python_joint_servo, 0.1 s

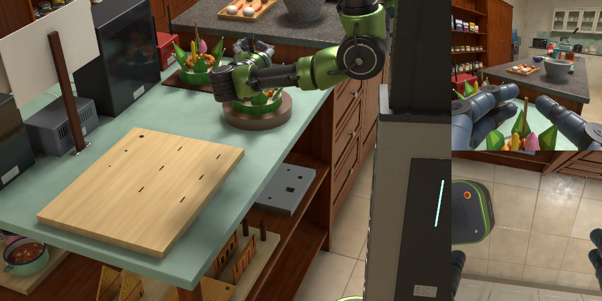R joints -28 45 35 19 -115 31, 562 70 188, 0 0 -100, 100 0 0, 126, tips 0 -75 146, 12 74 147, -12 74 147. L joints 81 -16 93 85 -110 -14, 355 449 260, 98 19 0, 19 -98 -1, 18, tips 0 18 145, 12 -17 146, -12 -17 147. Torso joints 804. Base. Camera -1114 174 896, 81 21 -55, 20 -98 -7
right.servo_j([-0.485, 0.792, 0.604, 0.337, -2.013, 0.533])
right.gripper.move(0.126)
right.move_thumb(0.000, -0.075, 0.146)
right.move_index(0.012, 0.074, 0.147)
right.move_middle(-0.012, 0.074, 0.147)
left.servo_j([1.414, -0.279, 1.622, 1.486, -1.913, -0.250])
left.gripper.move(0.018)
left.move_thumb(0.000, 0.018, 0.145)
left.move_index(0.012, -0.017, 0.146)
left.move_middle(-0.012, -0.017, 0.147)
torso.move(0.804)
base.move(0.000, 0.000, 0.000)

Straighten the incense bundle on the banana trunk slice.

left.servo_j([1.457, -0.298, 1.674, 1.494, -1.957, -0.219])
left.gripper.move(0.017)
left.move_thumb(0.000, 0.017, 0.145)
left.move_middle(-0.012, -0.016, 0.147)
